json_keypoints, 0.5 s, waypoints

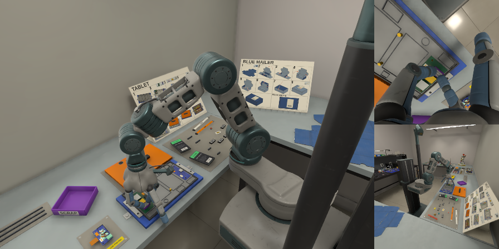R 366 322 866, 0 0 -100, -11 99 0, 9, tips 0 -13 157, 104 0 153, 0 15 158, -104 0 153. Base. Camera -138 514 1473, 68 -52 -52, -63 -78 -4
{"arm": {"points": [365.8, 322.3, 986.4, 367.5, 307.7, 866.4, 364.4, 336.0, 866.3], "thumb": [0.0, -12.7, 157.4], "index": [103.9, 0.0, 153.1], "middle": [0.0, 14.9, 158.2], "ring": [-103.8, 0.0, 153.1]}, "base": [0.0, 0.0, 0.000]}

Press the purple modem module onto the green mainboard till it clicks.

{"arm": {"points": [365.4, 321.8, 980.4, 367.0, 311.9, 860.4, 364.9, 331.8, 860.4], "thumb": [0.0, -7.2, 154.7], "index": [105.3, 0.0, 152.5], "middle": [0.0, 5.2, 153.7], "ring": [-105.3, 0.0, 152.5]}, "base": [0.2, 0.0, 0.001]}
